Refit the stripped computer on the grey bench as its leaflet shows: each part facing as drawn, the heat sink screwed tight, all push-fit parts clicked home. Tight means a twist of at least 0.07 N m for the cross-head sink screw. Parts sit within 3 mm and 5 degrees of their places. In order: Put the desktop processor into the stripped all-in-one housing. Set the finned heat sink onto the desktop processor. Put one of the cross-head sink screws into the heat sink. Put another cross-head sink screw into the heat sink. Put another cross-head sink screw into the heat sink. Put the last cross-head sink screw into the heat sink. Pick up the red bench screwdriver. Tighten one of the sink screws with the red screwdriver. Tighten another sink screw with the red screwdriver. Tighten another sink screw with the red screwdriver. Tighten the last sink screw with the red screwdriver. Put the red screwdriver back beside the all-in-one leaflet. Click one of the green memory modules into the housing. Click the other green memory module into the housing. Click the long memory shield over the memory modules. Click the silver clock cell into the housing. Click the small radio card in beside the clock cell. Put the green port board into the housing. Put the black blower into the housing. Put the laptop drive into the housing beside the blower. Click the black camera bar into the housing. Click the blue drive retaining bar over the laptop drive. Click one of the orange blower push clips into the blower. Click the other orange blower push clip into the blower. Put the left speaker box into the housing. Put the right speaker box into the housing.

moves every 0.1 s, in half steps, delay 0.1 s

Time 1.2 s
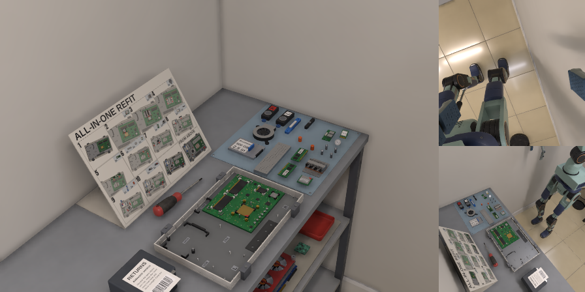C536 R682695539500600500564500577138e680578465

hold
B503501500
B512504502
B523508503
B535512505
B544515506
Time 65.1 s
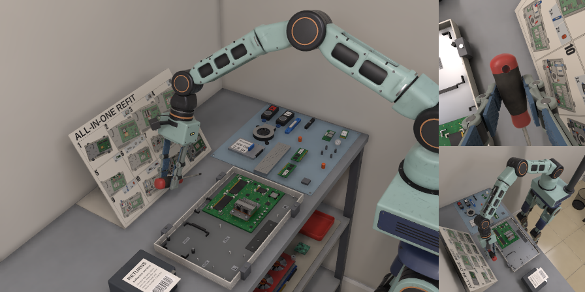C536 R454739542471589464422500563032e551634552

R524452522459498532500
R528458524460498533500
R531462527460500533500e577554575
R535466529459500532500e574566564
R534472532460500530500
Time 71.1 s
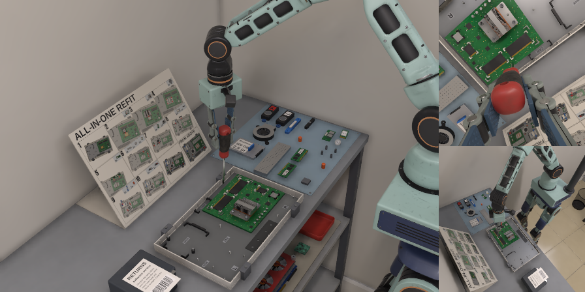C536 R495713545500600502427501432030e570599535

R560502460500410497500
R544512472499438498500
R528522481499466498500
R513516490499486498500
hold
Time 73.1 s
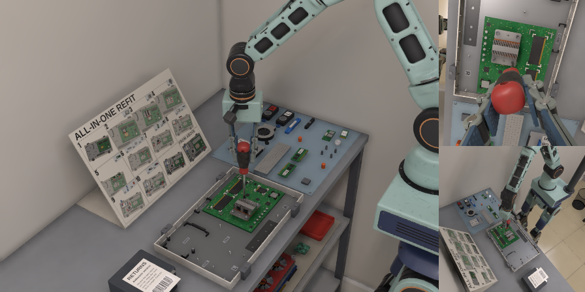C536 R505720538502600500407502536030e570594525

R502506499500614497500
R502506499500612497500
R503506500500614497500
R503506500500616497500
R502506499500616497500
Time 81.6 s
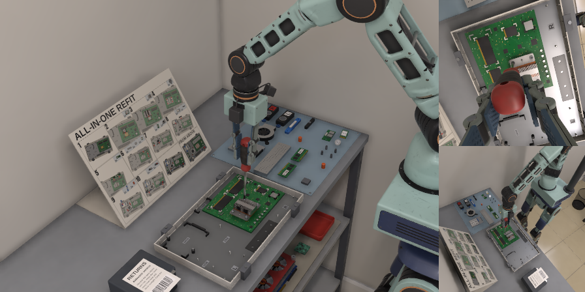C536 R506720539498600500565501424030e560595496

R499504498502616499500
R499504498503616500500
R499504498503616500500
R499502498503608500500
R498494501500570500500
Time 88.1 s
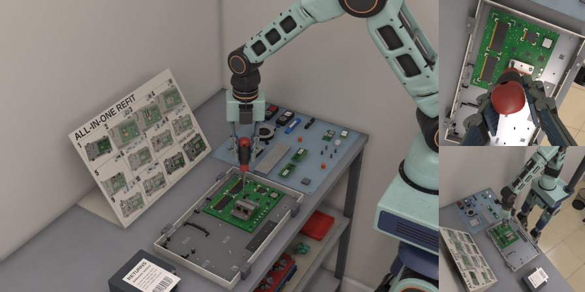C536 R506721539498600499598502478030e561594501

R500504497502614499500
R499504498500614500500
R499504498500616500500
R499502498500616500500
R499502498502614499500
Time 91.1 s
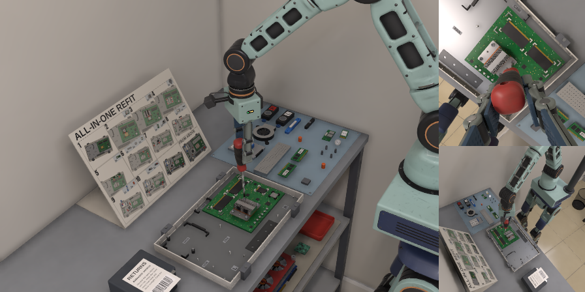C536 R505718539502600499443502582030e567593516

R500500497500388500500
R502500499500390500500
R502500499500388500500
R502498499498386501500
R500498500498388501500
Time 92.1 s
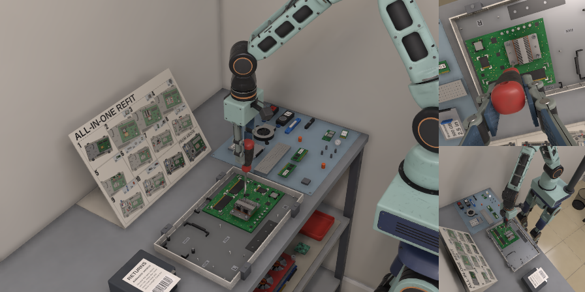C536 R506719538500600502460502408030e574594530

R500516500500486500500
R499514498500542500500
R499506498500578500500
R499504498500558500500
R498504501500522500500
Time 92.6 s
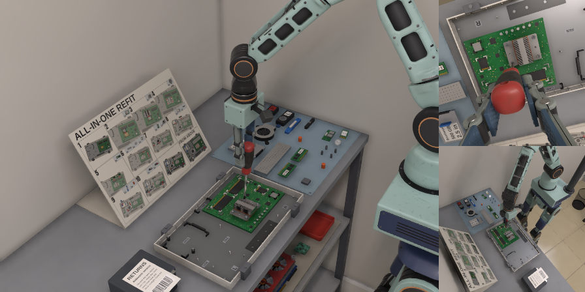C536 R506720538501600502436502423030e572595528

hold
hold
R500504500500550500500
R499504498502596499500
R497504500502614499500
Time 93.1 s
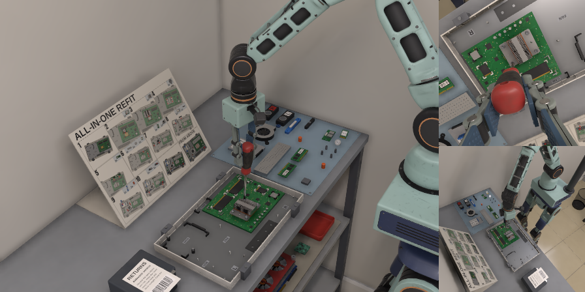C536 R505720538501600501413502452030e571594526

R498504501502614499500
R501504502500616500500
R501504502502616499500e481500469
R500504500500614497500
R500504500500616497500
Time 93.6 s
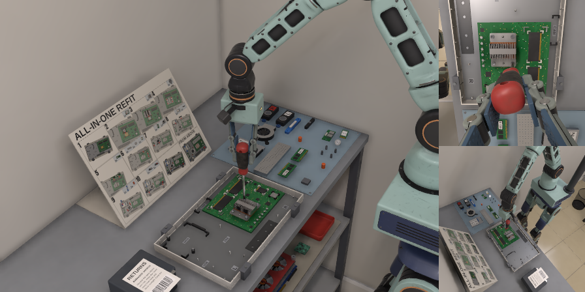C536 R505720538502600499415502553030e567594519

R500504500500618497500
R501504502500618497500
R501504502500616497500
R503504500500616497500
R502504499500614497500
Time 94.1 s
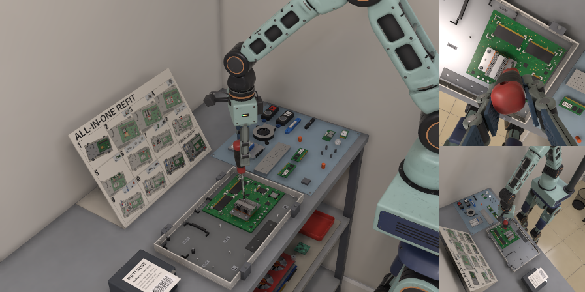C536 R505721539501600497506503600030e564594513

R502504499500616497500
R502504499500616497500
R503504498500618500500
R503504498500616500500e488502464
R502504499500616500500
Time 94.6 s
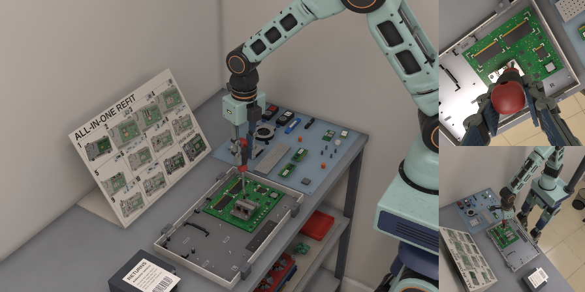C536 R506721539498600498591502541030e562594505

R499504498499616498500
R500504497499616498500
R500504497500616500500
R500504497500616500500
R499504498500616500500
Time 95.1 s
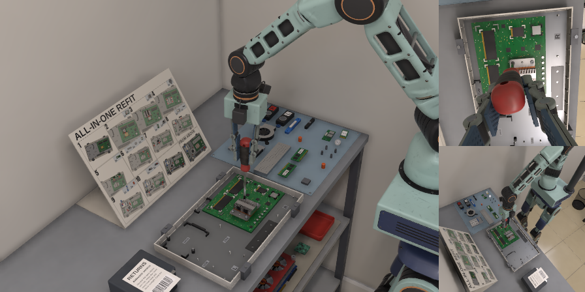C536 R506721539498600500579501439030e559595495

R499502498500614500500
R498502497502614499500
R498502497502614499500
R499502498503616500500e477526450
R499500498501610502500
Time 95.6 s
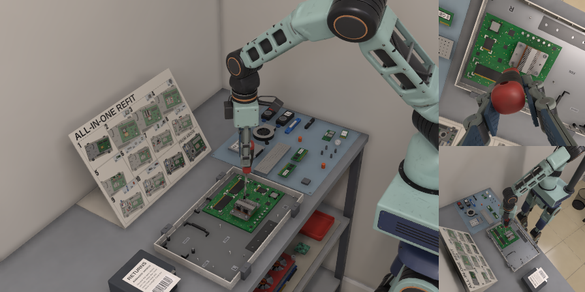C536 R506721538500600501485501401030e554600485

R499492498503568500500
R497484500502516499500
R501484502500458500500
R502494503500410500500
R501500502498392501500
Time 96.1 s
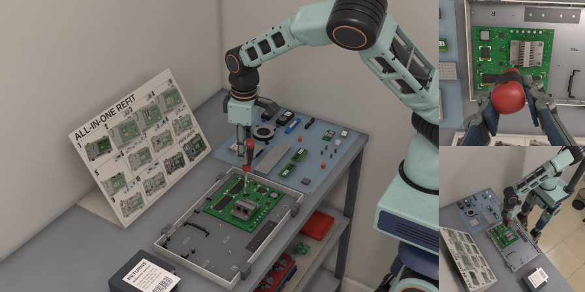C536 R506719538500600502490502400030e555599484

R500500500498390501500
R501498502500388500500
R501498502500386500500
R500500500497388500500
R498500501497388500500
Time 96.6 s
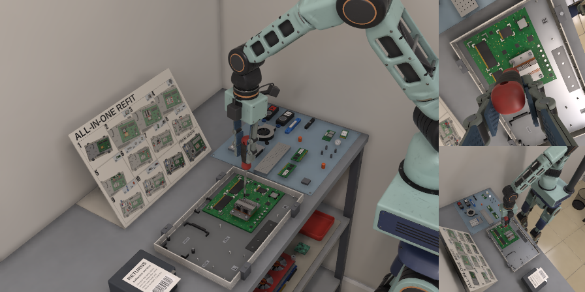C536 R506719538498600500582501443030e560594496

R498500501500388500500
R498498501500386500500
R498500501498388501500e508498527
R498500501498388501500
R500500500500388500500
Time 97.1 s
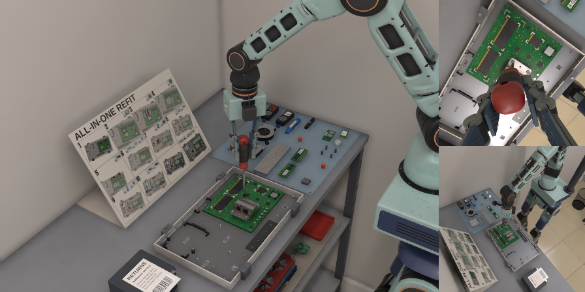C536 R505719539499600497589502545030e563593504

R500498500500388500500
R499500498498388501500
R497500500498388501500
R499500498500388500500
R499500498500388500500
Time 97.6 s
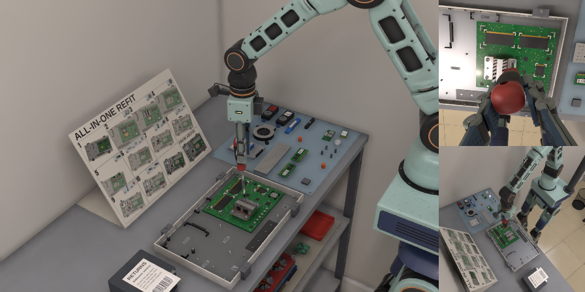C536 R505718539502600497504503600030e565593511

R500500497500388500500
R500500497500388500500
R502500499498388501500
R502500499498388501500
R502500499500388500500
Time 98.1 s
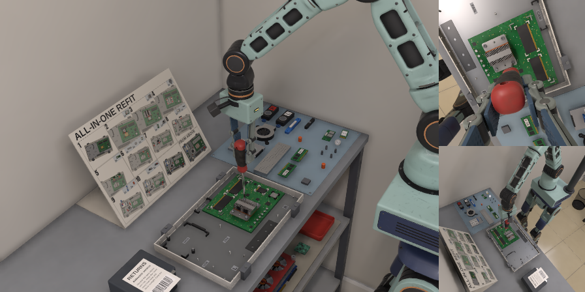C536 R505719538503600499414503551030e568593518

R500500497500388500500e508500514
R500500497498390501500
R502498499498386501500
R501498502500386500500
R500500500498386501500
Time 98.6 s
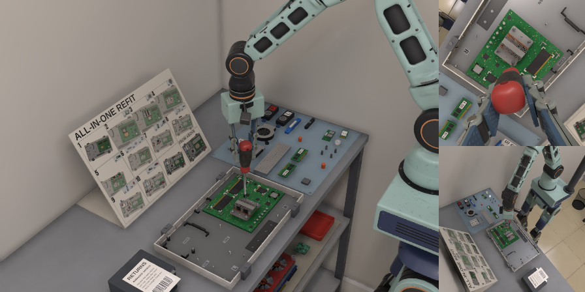C536 R505718538502600502414503448030e571593523

R502500499498390501500
R503502500498396501500
R503510500500436500500e506508528
R500518500500484500500e496510521
R497514500500540500500
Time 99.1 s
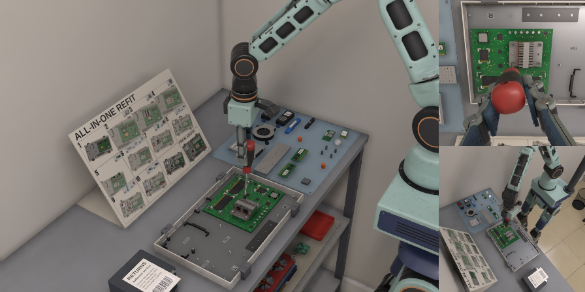C536 R506720538500600502467502406030e573595530

R499506498500576500500
R499504498500560500500
hold
hold
R500504500498502501500
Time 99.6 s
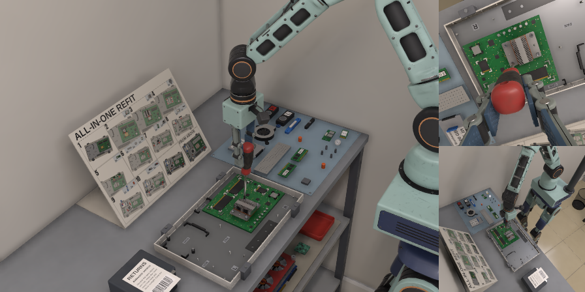C536 R505721538501600502435503424030e571595528

hold
R500504500498508501500
R500504500500548500500
R499504498500590500500
R499504498500608500500
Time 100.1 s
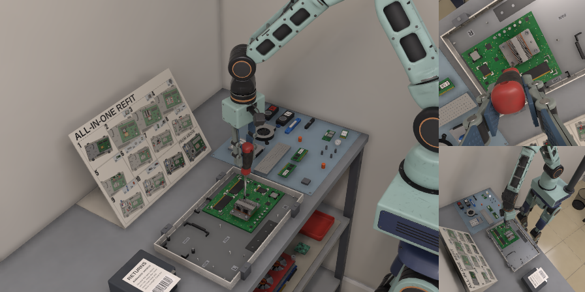C536 R505721538501600502413502450030e570594526

R499504498500612500500
R498504501499614498500
R498504501499614498500
R500504500500616500500
R502504499502608499500
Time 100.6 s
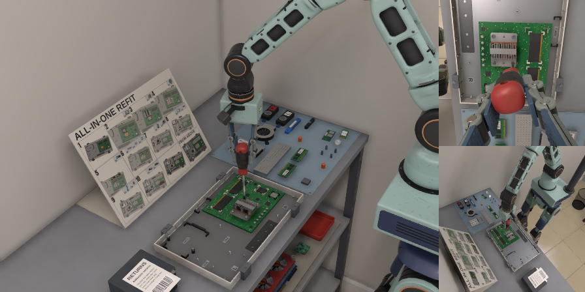C536 R505721538502600499413502550030e567594519

R500504500500568497500
R500504500499526498500
hold
hold
R502482499499494498500
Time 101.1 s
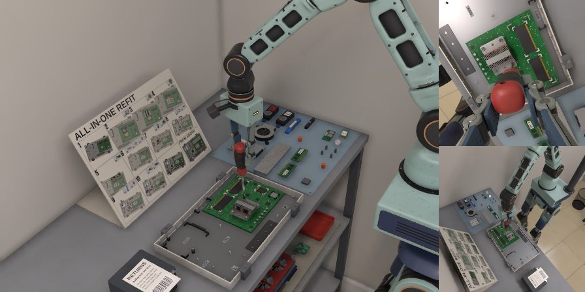C536 R505721538502600499430502572030e566594518

R503464498499476498500
R501460492500448500500
R501478484501426502500
R500492477500418500500
R501496474500418500500
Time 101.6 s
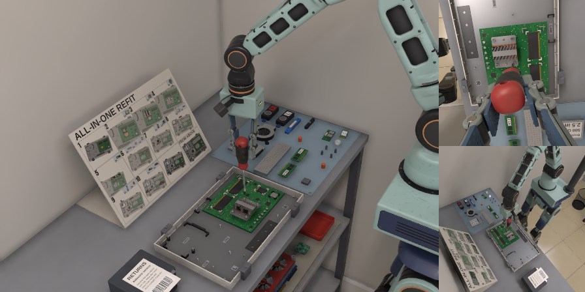C536 R505714535502600500404502528030e571591518

R502498473500416500500
R502500473498418501500
R502500473498416501500
R501500474498418501500e506498501
R501500474500418500500
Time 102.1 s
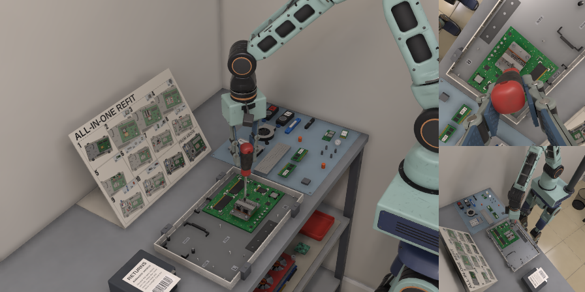C536 R506714528501600501413502451030e573590519

R499500473500416500500
R501498474498418501500
R502500473497420500500
R503508478499428498500
R499514483500444500500
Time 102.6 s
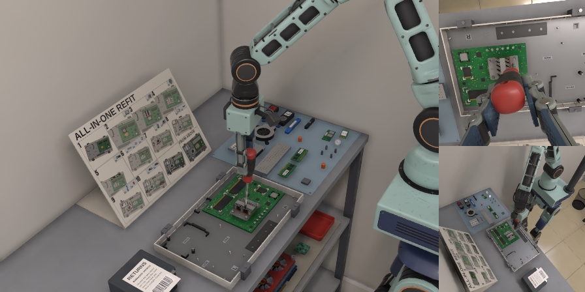C536 R506715521501600502470502405030e574591521

R500510490498468501500
hold
hold
hold
R500512500502500499500
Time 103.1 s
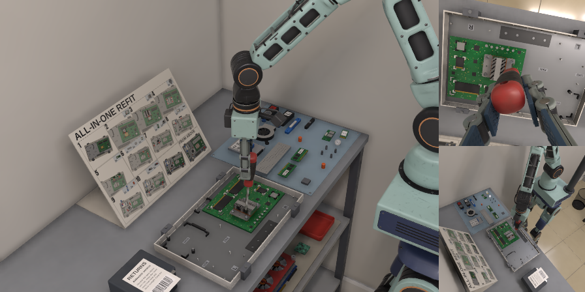C536 R506716520500600501484501401030e574591523

R500524503503500498500
R498524501
R500516500500508500500
R501508502500548500500
R501508502500590500500
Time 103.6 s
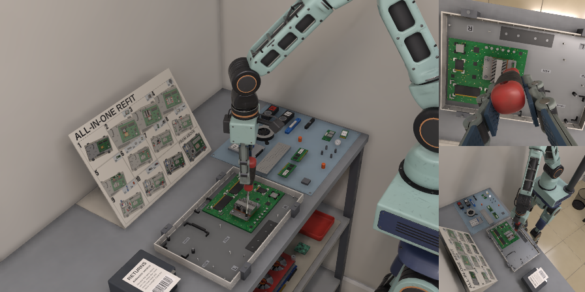C536 R506720520501600502469502405030e571593523

R500508500502608499500
R500508500502614499500
R500506500502614499500
R501506502502616499500
R501506502502614499500
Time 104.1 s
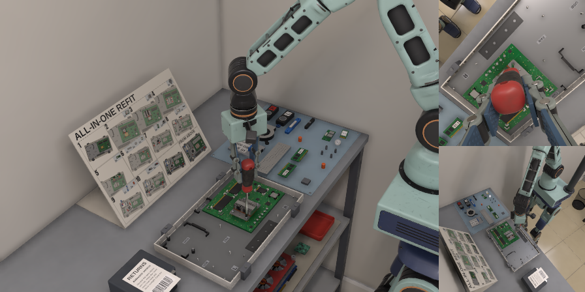C536 R506720520503600500402502480030e569592516

R503506500502612499500
R502506499502614499500
R502506499500616497500
R500506500500614497500e490500470
R502506499500614497500
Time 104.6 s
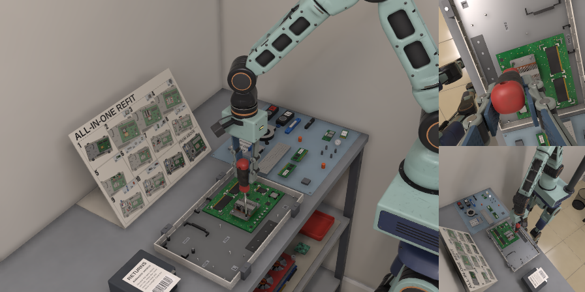C536 R506720520501600498435503576030e568591509

R502506499502614499500
R502506499500612500500
R503506500499612498500
R500506500499616498500
R500506497500614500500
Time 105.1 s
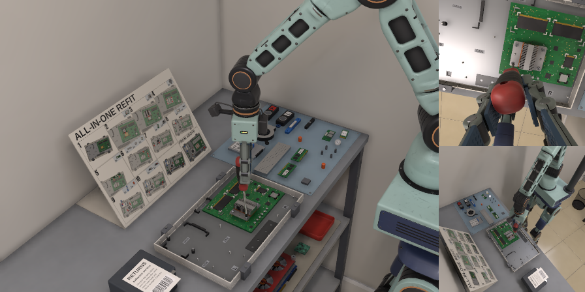C536 R506720520499600497536503593030e567590502

R500506497500612500500
R502506499500614500500
R500506500500616500500
R499504498500614500500
R499504498500614500500
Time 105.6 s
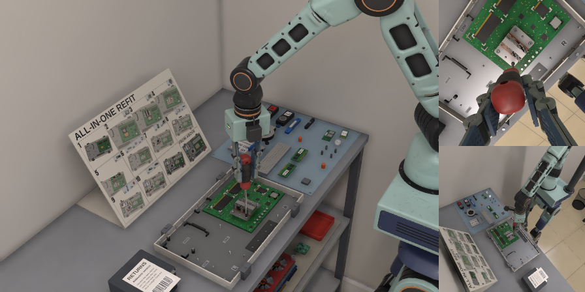C536 R506720520498600500599502514030e566591494

R499504498500614500500e488510458
R499504498501612502500
R499504498501614502500
R498504501501614502500
R498504501500612500500
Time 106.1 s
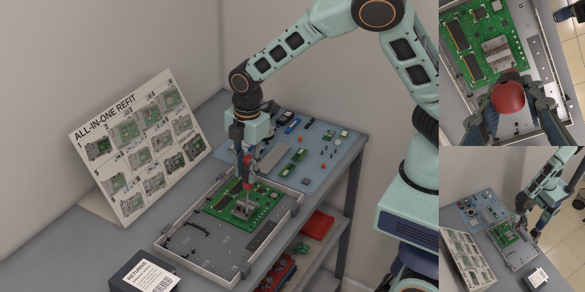C536 R506720520499600501560501420030e563594484

R497504500503614500500
R499504498503614500500
R500502500503606500500
R498492501503566500500
R498484501503516500500
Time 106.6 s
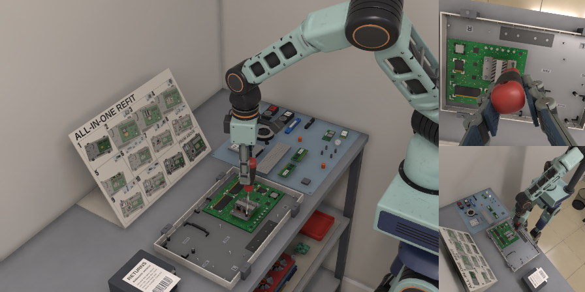C536 R506720520502600501473502404030e560598474

R500486500501458502500
R500496500500410500500
R501500502499392498500
R500500500499388498500
R500498500498388501500
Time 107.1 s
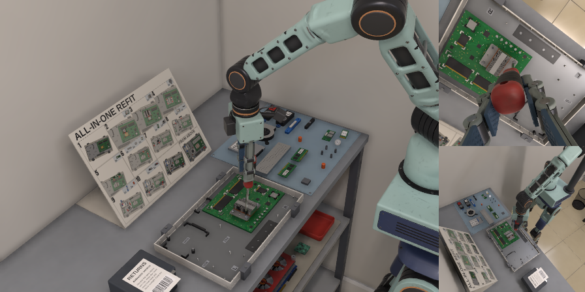C536 R506718520500600502547502412030e564593482

R500498500498388501500
R500500500499388498500
R500500500500390500500
R500500500498390501500e508494527
R501500502498388501500
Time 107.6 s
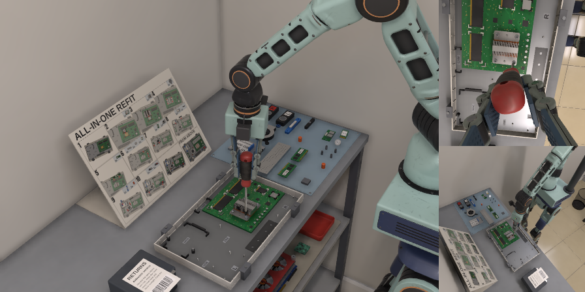C536 R506718520498600500600502497030e567590491

R499500498500386500500
R500498500500388500500
R500498500499388498500
R500500500500388500500
R500502500500388500500
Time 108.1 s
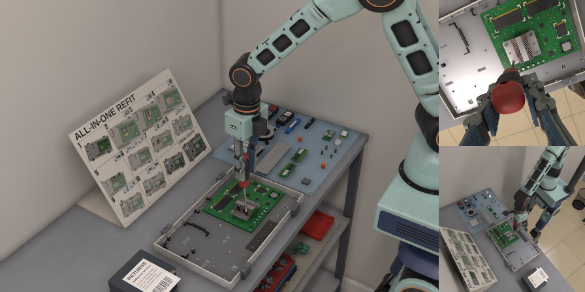C536 R506718520499600498550502586030e568590500

R502500499500386500500
R501500502500386500500
R500500500498388501500
R500500500497390500500
R500500500500388500500
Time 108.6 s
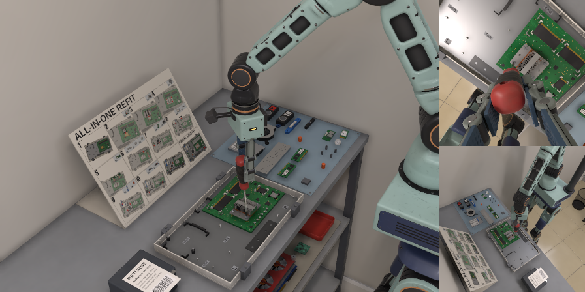C536 R506718520502600497449503586030e569590507

R500500500500386500500
R500498500500388500500
R500498500498388501500e504500515
R500500500498388501500
R502500499500388500500
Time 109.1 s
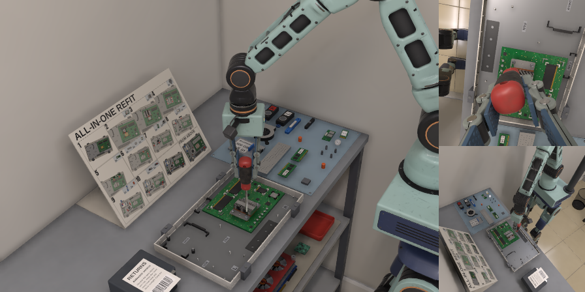C536 R506718520503600499400503495030e569591512

R500500500500388500500
R500500500498388501500
R500500500498390501500
R500500500498390501500
R500502500498396501500
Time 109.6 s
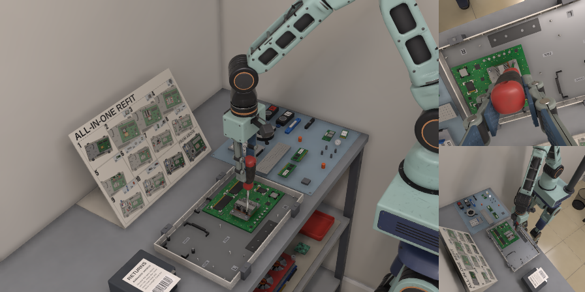C536 R506718520502600502457502410030e571591519

R500510500498436501500
R500516500500486500500
R500514500500542500500
R500506500500576500500
R500506500500558500500
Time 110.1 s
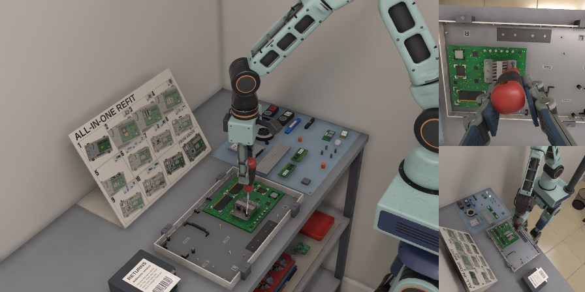C536 R506720520501600501456502410030e570592520

R499506498502524499500
hold
hold
R501506502500548500500
R503506500500596500500
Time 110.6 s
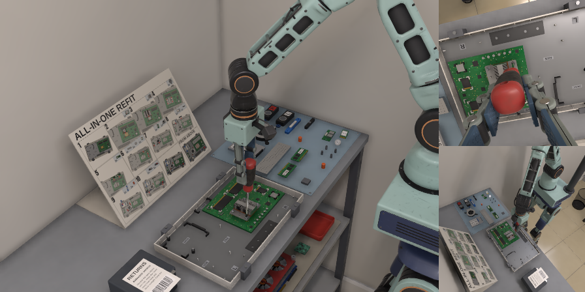C536 R506720520502600501436502423030e570592518

R502506499500614500500
R502506499502616499500e489498468
R500506500500614497500
R502506499500616497500
R502506499502614499500
